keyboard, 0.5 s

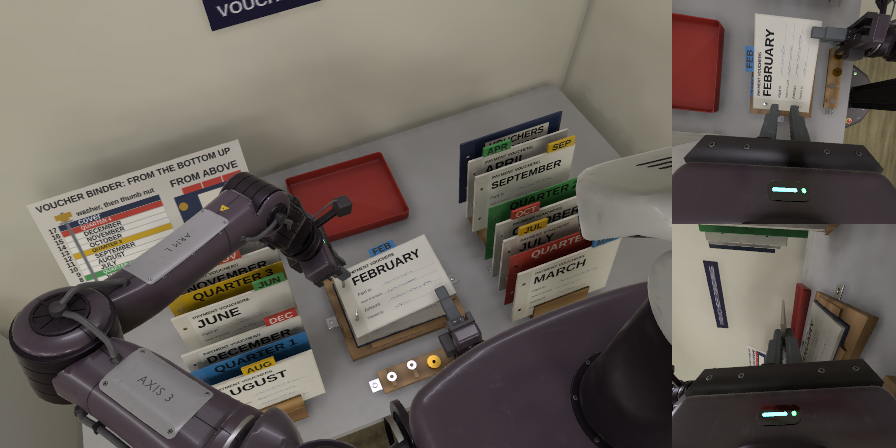R 123 946 484, -33 1 94, 17 98 5, 4. L -65 832 486, 38 91 13, 33 -1 -94, 16. Base. Camera 1034, -7 82 57, 100 9 0

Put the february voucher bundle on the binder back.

R> z40
